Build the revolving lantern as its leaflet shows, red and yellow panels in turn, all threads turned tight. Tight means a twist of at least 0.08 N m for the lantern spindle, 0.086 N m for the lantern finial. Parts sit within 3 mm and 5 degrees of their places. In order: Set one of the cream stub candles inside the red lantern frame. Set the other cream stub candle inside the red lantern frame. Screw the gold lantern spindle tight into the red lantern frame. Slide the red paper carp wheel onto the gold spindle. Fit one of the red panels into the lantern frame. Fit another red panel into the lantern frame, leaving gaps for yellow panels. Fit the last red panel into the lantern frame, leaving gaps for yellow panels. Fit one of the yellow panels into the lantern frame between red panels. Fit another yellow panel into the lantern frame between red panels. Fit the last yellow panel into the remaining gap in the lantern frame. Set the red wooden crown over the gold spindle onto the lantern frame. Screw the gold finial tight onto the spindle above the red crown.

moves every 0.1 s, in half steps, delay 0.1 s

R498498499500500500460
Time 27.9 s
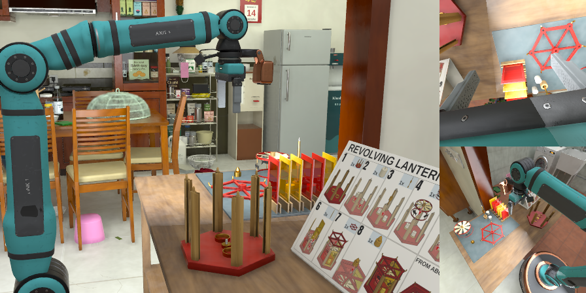C511 R508542588500600500467500595110

R510500514501502498460
R528500535501504496460
R553504561502508494466
R573506584503512492500
R588510598503514491500
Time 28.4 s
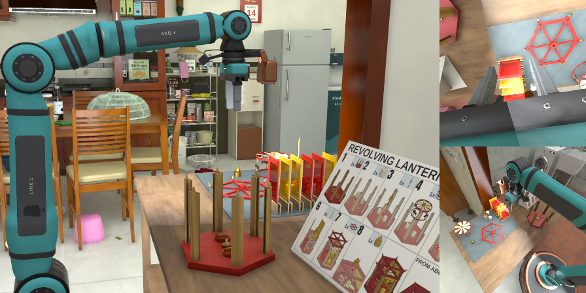C511 R514543595503600501471500596050

R595514605503516490500
R601524606503516488500
R602536599503516488500
R600546590503514488500
R594554575503514488500
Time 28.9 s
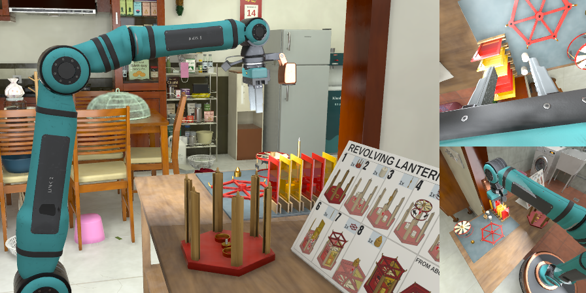C511 R534548614509600501481500598050

R584558561502512490500
R571554545503510492500
R550542530503508494500
R530524516
hold
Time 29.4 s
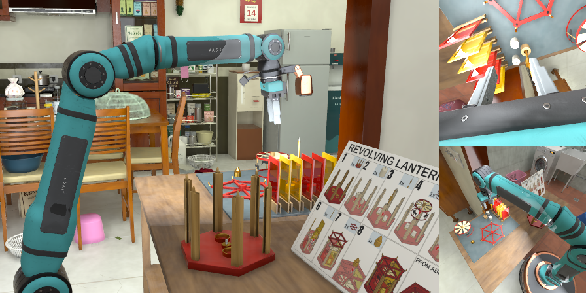C511 R547558624514599502487500599050

hold
hold
R498498498
hold
hold
R496496496
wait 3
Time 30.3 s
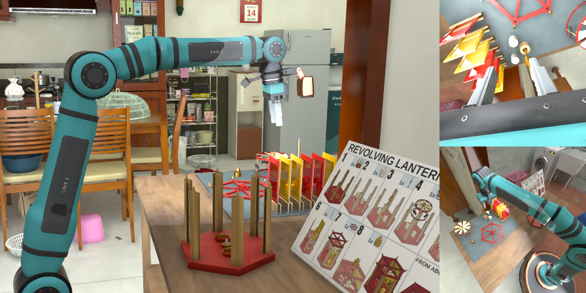C511 R548558624514599502488500599050

R502500498
R524518499
R550542500
R566574502
R566598502
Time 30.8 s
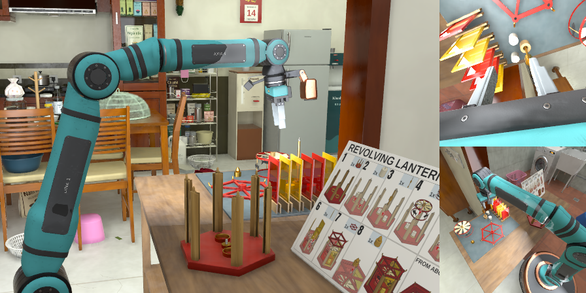C511 R553563624514599502488500599050

R548616500
R530624499500502498500
R516618500
R506602499
R500570498
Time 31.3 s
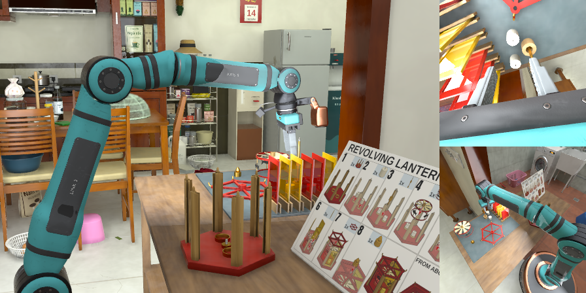C511 R560585624515599502488500599050

hold
hold
R498502500
hold
hold
hold
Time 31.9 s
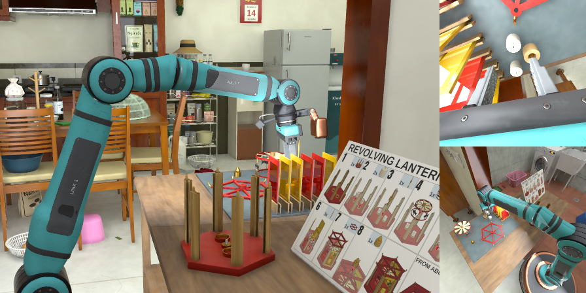C511 R560591624515599502489500599050

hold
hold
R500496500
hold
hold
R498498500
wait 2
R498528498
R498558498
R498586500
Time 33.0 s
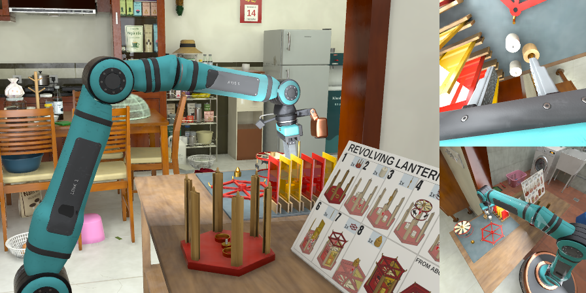C511 R560592624515599502488500599050

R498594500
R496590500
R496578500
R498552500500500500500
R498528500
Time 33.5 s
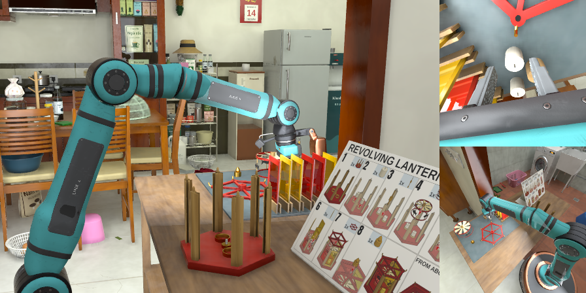C511 R560609624515599502488500599050

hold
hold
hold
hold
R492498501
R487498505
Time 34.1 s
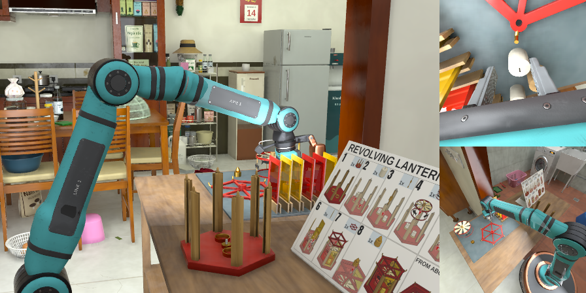C511 R560612624515599502488500599050

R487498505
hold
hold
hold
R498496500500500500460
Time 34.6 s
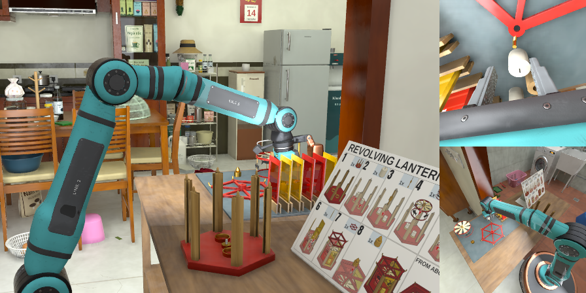C511 R559612625515599502488500599050

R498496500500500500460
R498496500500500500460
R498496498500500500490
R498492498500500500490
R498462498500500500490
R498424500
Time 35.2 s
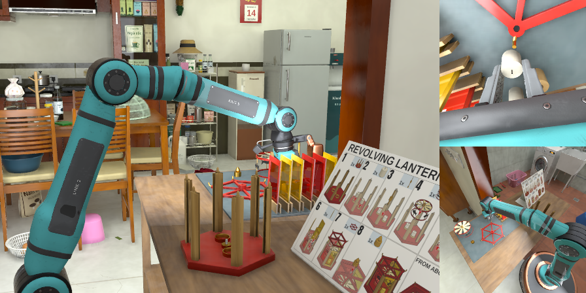C511 R558612625514599502488500599028

R498380500
R496350498
R493334489
R489332475
R476344445500506500500
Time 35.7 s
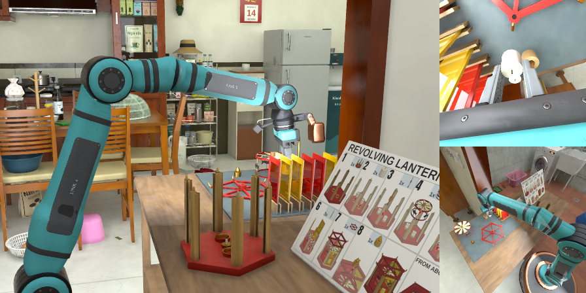C511 R558591625515599502488500599028

R463364412500512500500
R450396380500522500500
R440426358500530500500
R435456344500536500500
R432474339498538500500
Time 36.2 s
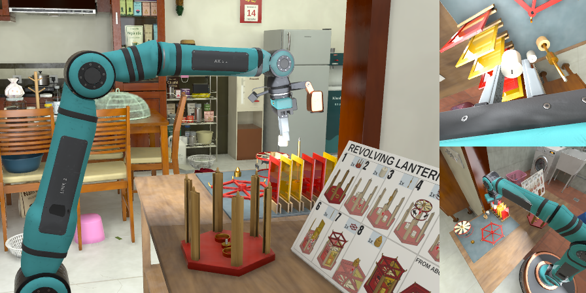C511 R551566606515599501500499600028

R430484334498540500500
R430490333498540500500
R429490334498540500500
R427492335498540500500
R428492335498540500500
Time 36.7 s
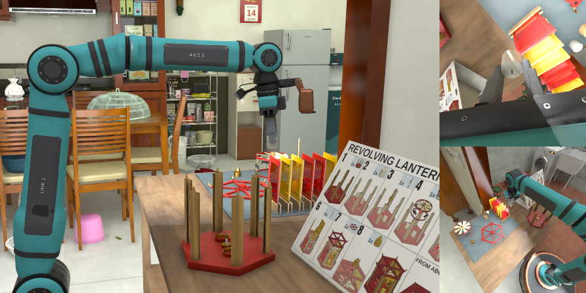C511 R538563575514599497526499597028

R428492334498540501500
R429492334498540501500
R428492335498540501500
R428492335498540501500
R428494334498540501500
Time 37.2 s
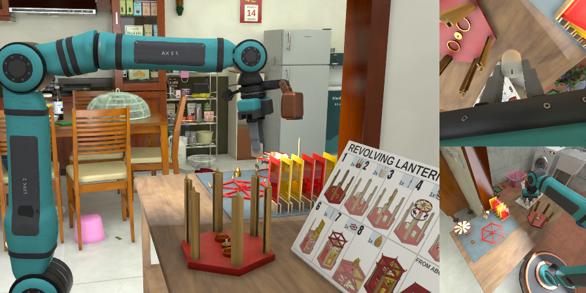C511 R524562543513599493550499586028

R429502334498540501500
R431512343498538501500
R448512386497528500500
R468508433
hold
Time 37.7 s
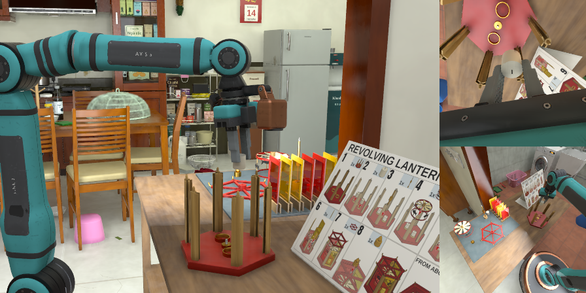C511 R512563515511599491569499572028

hold
hold
hold
R484534468500502500500
R473572442500504500500
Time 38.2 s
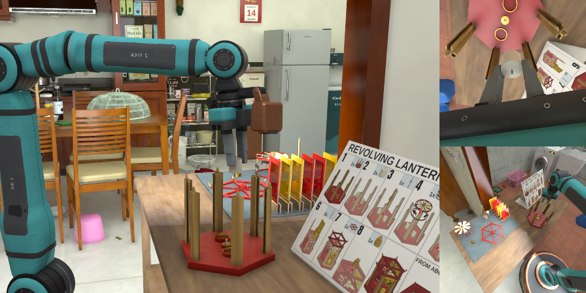C511 R511564512511599489570500571028

R473614439
R481632459
R490632482
R494622494
R496606499
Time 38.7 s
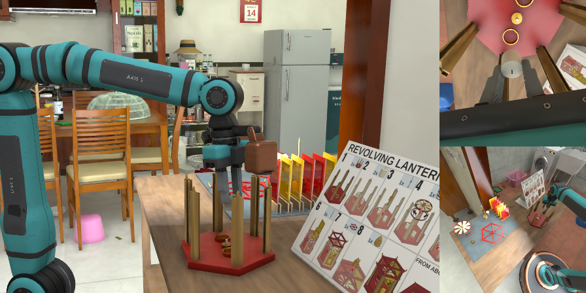C511 R508587504510599489572500570028

R497594500
R497584500
R496574502
R496550502
R496528502
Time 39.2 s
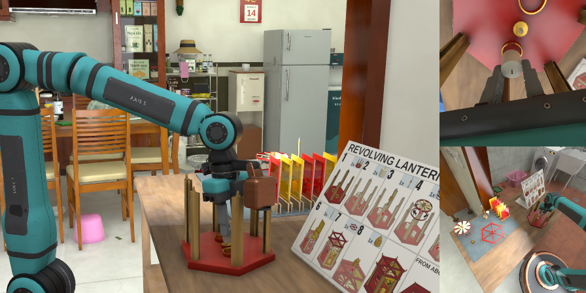C511 R508604504510599489572500570028

hold
hold
hold
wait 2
R501496499503500503500
R506496497504500504500
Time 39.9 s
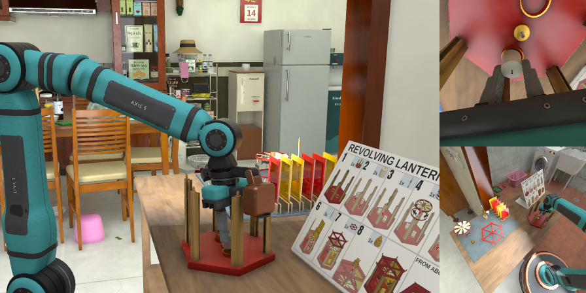C511 R508605504510599489572500570028

R507500496
R506504497
R501506499
R499508501
R499510501
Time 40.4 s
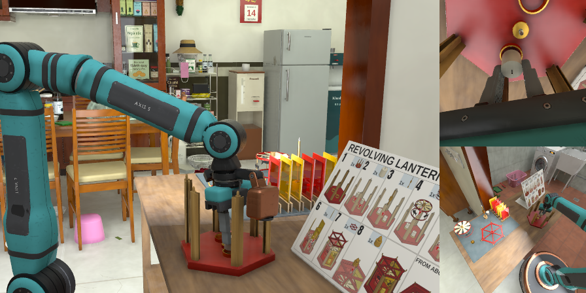C511 R509606503508599491572500570028

R499512501
R497514500
R497514500
R496510501
hold
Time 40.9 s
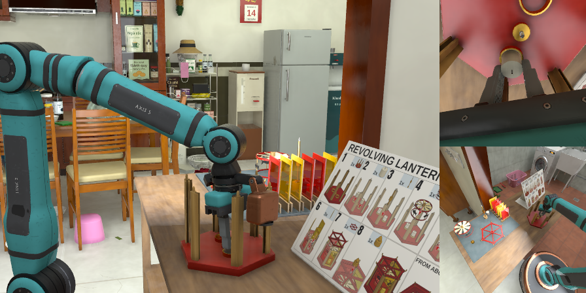C511 R509609503508599491572500570028

hold
hold
R499498501
hold
hold
R497498503
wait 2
R497498503500500500540
R497498503500500500540
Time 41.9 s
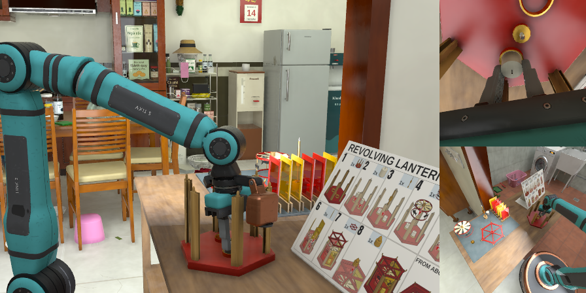C511 R509610503509599491572500570030

R499498501500500500540
R499498501500500500540
R499498501501500499523
hold
R497478500
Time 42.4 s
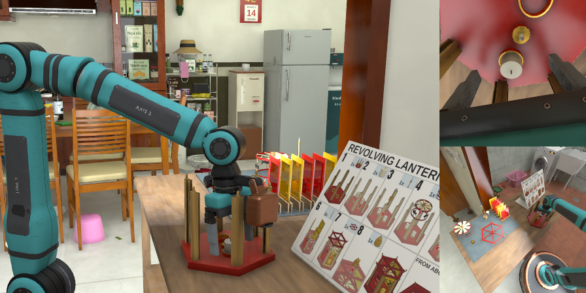C511 R509610504509599491572500570104

R497444500500500500500
R497402500
R497366500
R499342501
R499328501
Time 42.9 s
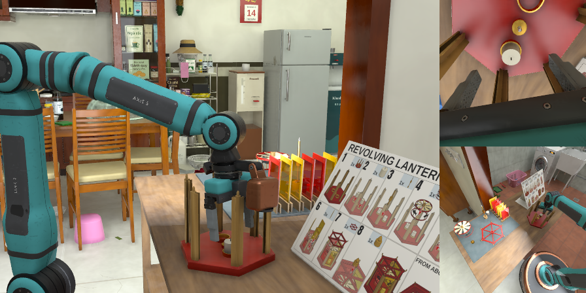C511 R509596504509599491572500570104

R505330515
R518340539500498500500
R537366574501478501500
R556402609503448503500
R569438634504418504500
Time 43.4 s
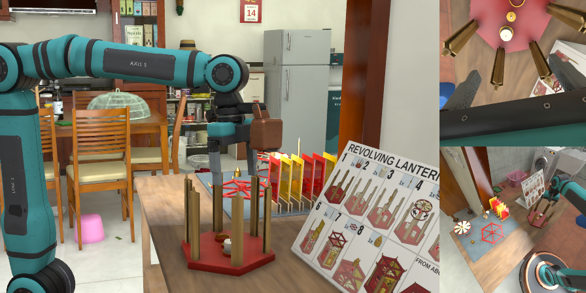C511 R512566510509599492568500573104

R575468650505398506500
R578486655506390505500
R580496659506386508500
R580500659504386507500
R580502661503386508500
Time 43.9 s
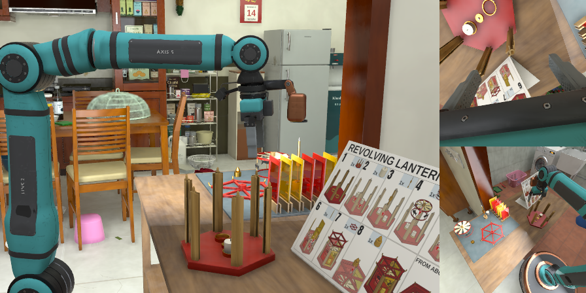C511 R527560537507600500509500600104

R578504661504386508500
R577504658503386508500
R579504657502386507500
R579504657499386506500
R580504657498386506500
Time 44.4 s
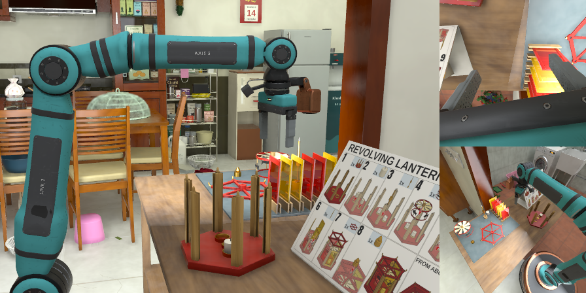C511 R542560567500600503438498579104

R579504657497386506500
R581504655497386505500
R580504655496386505500
R581504653494388502500
R581504654494388501500
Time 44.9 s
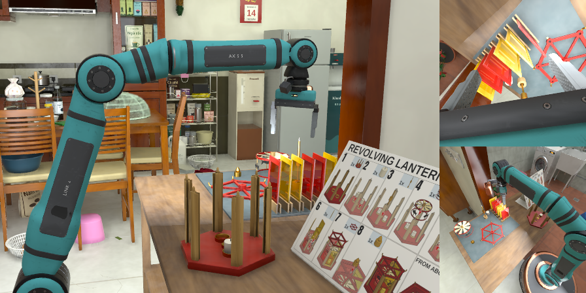C511 R556561593496600499403496522104

R582506651492388501500
R584512651492388499500
R582532639494402501500
R579560620496428499500
R565594584498456499500
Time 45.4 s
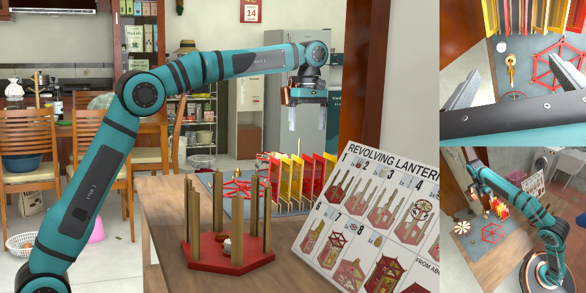C511 R574564625499600491416495446104

R549620542
R530626511
R516618493
R509590489
R504556493
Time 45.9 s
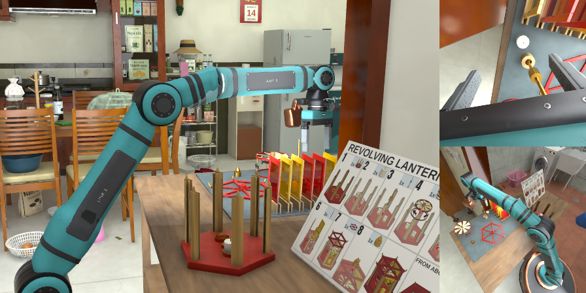C511 R583586632501600490424495435104

hold
hold
hold
hold
hold
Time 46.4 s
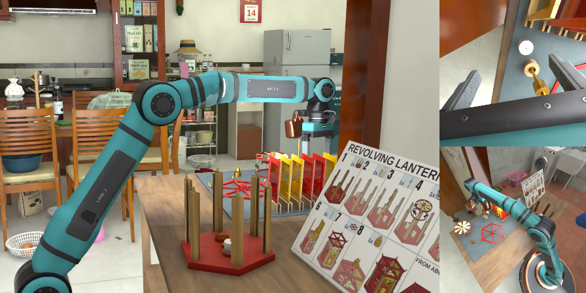C511 R583591631501600491424495435104

hold
hold
R498496496
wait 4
R500526494
R501556493
R502584491
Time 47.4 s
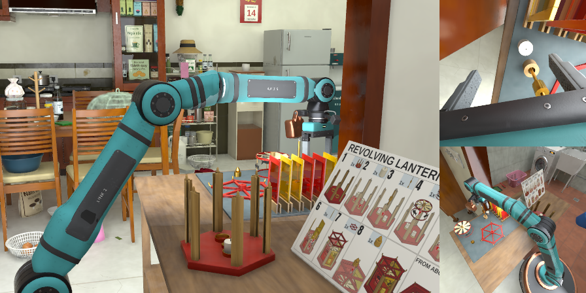C511 R583592631501600491424495435104

R501594493
R500590494
R498578496
R497554497
hold
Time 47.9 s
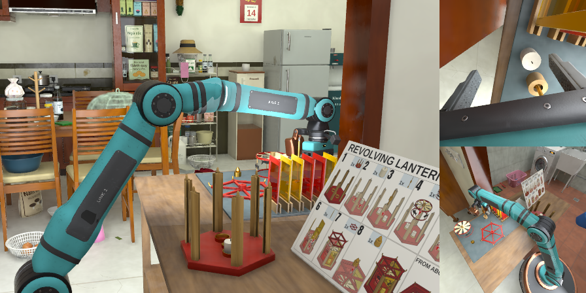C511 R584609630501600491424495435104

hold
hold
hold
R498498499500500500460
R498498499500500500460
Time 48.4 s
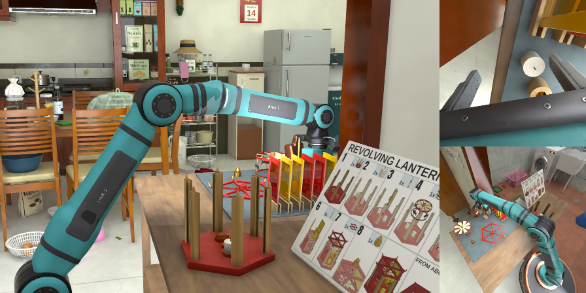C511 R583612630501600491424495435096

R498498499500500500460
R498498499500500500460
R498498499500500500460
R498498499500500500465
hold
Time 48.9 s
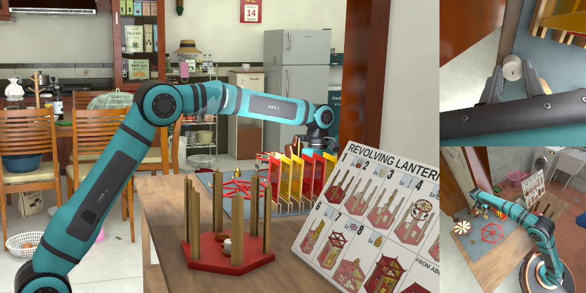C511 R583612630501600491424495435029

hold
R498492499
R498464499
R499428502
R497386503
R493358508
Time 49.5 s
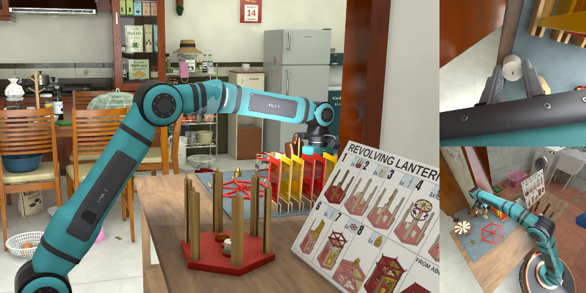C511 R583606630501600491424495435029

R488340511
R483334514
R475332510
R464338498
R445364463500508500500
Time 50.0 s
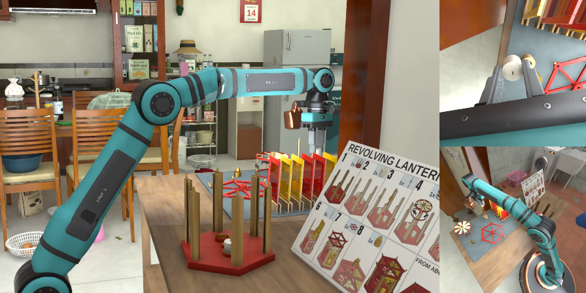C511 R581577632501600491424495435029

R425396424502520501500
R410432390503532500500
R403458372503540500500
R401476364503546500500
R402484361504548501500
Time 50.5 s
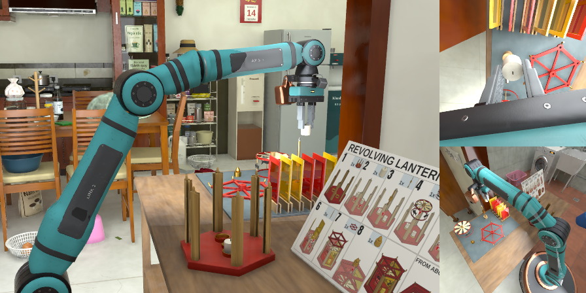C511 R567560616500600492415496448029

R401488360504550500500
R402490360504550500500
R400490359503550499500
R401490360503550499500
R402490361502550499500
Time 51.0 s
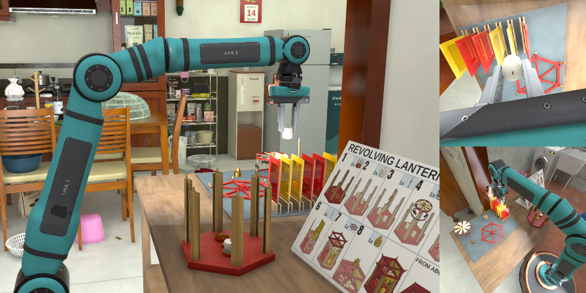C511 R548559590498600495402497479029

R400490361502548498500
R402490363502548498500
R401490362502550498500
R403490363502550498500
R401492361502550498500
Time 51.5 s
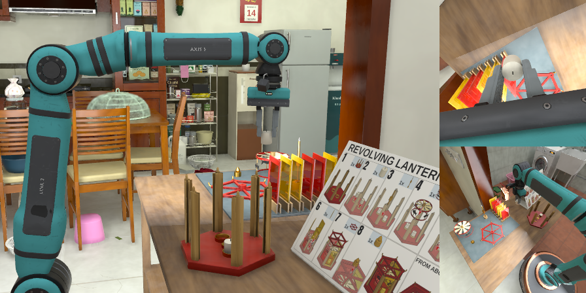C511 R530557563498600499401498512029

R401494361502550498500
R401502362502548498500
R405520365501544498500
R413538376501538497500
R437536409499528498500
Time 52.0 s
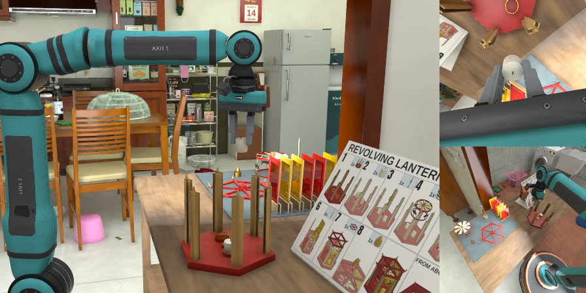C511 R511558536500600501409499542029

hold
R484508479
hold
hold
hold
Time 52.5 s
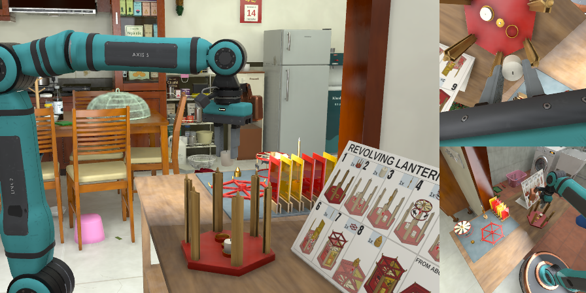C511 R506562528500600501414500551029

hold
hold
R497498502
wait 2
R489544490
R482590478
R482630478
R486638485
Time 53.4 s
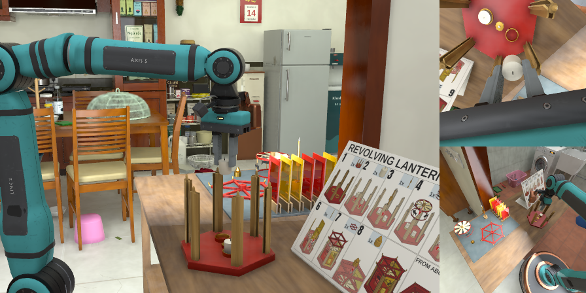C511 R504573525500600501414500551029

R493628495
R495614499
R497598499
R497588499
R498580501
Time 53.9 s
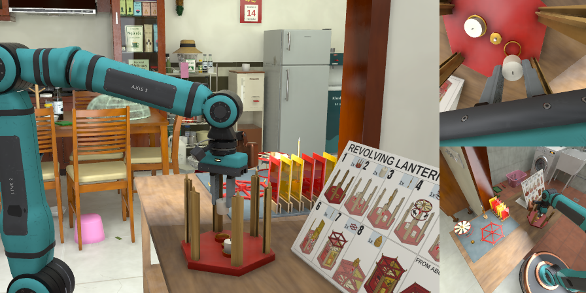C511 R503595525500600501414500551029

R498570501
R497550502
hold
hold
hold
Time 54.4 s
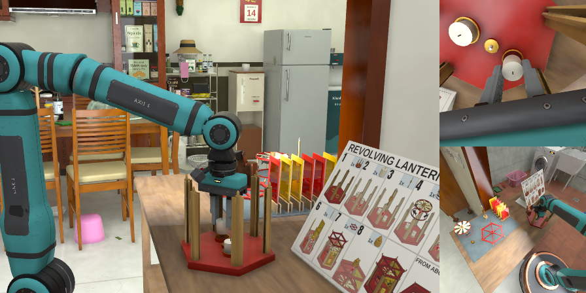C511 R503605525500600501414500551029

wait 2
R499500498
R499504498
R499506498
R498508501
R498510501
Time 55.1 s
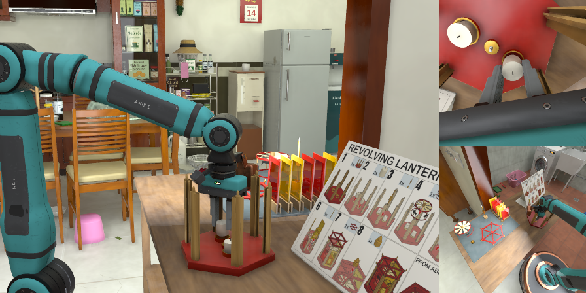C511 R503606524500600501414500551029

R498512501
R498514501
R498516501
hold
hold
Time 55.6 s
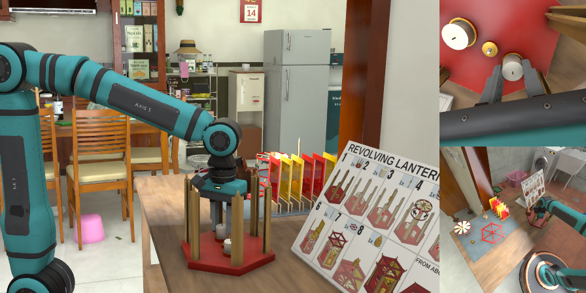C511 R503609525500600501414500551029

hold
hold
R497498499
hold
R497498499500500500515
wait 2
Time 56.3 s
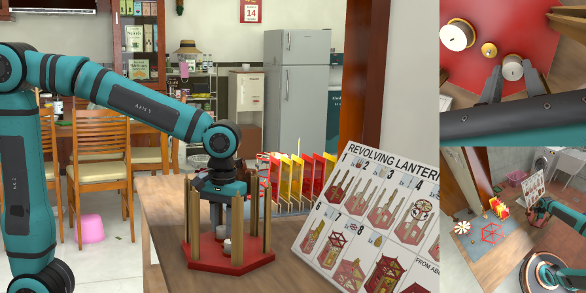C511 R503609524500600501414500551044

hold
R498492501
R498462501
R498426501
R498382501
R498352501
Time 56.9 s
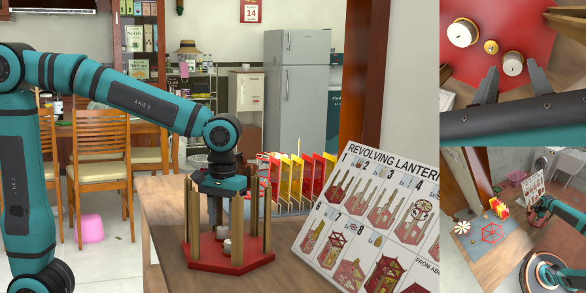C511 R503601525500600501414500551044

R498334501
R499328503
R507328517
R518336536500498500500
R538360568500486500500
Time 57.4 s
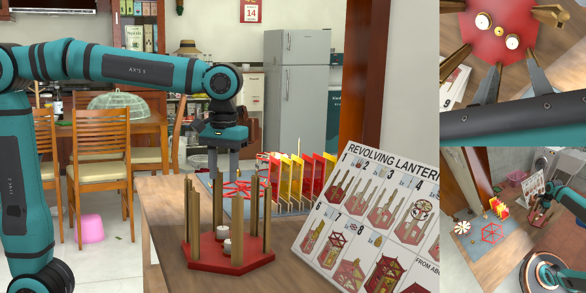C511 R504569526501600501414500550044

R555392600500474500500
R572432627500460500500
R582464642500452500500
R585490650501446502500
R587504653501444502500
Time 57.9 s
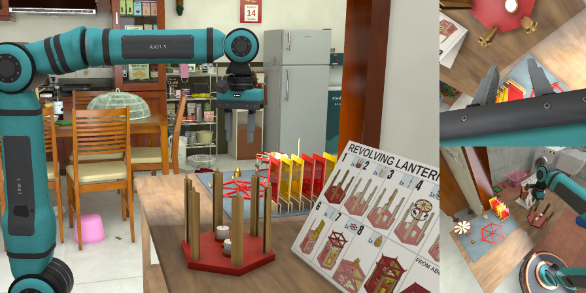C511 R517556548500600500404500529044

R587510656500444500500
R589512657502444500500
R588514656502444500500
R588516655502444500500
R588516655502442500500
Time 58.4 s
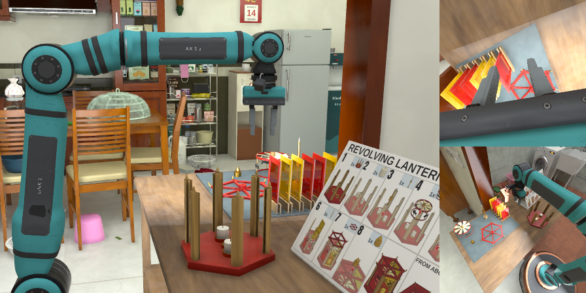C511 R533557574500600500400500496044

R587516656502442500500
R588514656502444498500
R588516655502444499500
R586514654501444498500
R587516652500444500500
